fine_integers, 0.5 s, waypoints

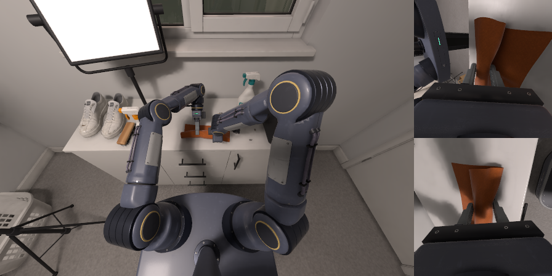R 492 -51 27, 41 0 -91, -91 0 -41, 45. L 506 53 34, -67 0 -74, 74 0 -67, 31. Base. Head 0 56. Camera 45 0 663, 56 0 -83, 0 -100 0
49203,-5114,2676,-19937,19851,-4230,4520,50628,5269,3418,-17889,-17953,6913,3113,0,0,0,-1,9786

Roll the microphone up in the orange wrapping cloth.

49304,-5096,2799,-20266,20266,-3724,2365,50573,5282,3563,-18280,-18326,6460,4614,3,5,1,28,9759
